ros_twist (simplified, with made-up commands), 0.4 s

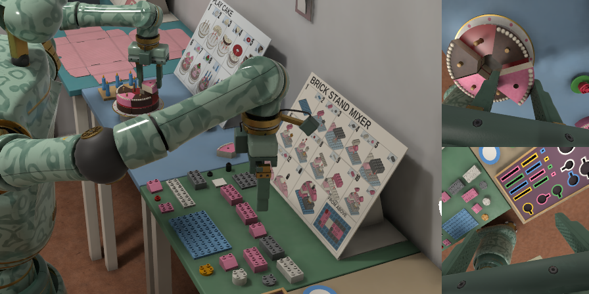R 603 -356 339, 0 0 -100, 0 -100 0, 110. L 382 525 121, 0 0 -100, 97 -26 1, 45. Base. Camera 461 -1454 1081, 6 86 -51, 100 -6 1

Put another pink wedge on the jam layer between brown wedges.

right_twist: {linear: {x: 0.000, y: 0.000, z: 0.000}, angular: {x: 0.00, y: 0.00, z: 0.00}}
right_gripper: {position: 0.110}
left_twist: {linear: {x: 0.000, y: 0.001, z: -0.023}, angular: {x: 0.00, y: 0.00, z: 0.00}}
left_gripper: {position: 0.040}
cmd_vel: {linear: {x: 0.000, y: 0.000}, angular: {z: 0.000}}
